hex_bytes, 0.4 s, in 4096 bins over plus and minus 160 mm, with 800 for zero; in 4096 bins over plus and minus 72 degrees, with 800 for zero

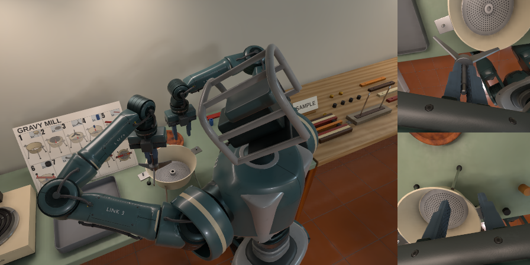R -95 717 826, -1 100 0, 92 1 40, 44. L -176 646 623, 0 100 0, 100 0 4, 10. Base. Camera 925, -3 65 76, 100 4 0

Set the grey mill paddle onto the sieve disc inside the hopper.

B27B5D87C80080080098FBAB96E9A0800800800F0F800800800
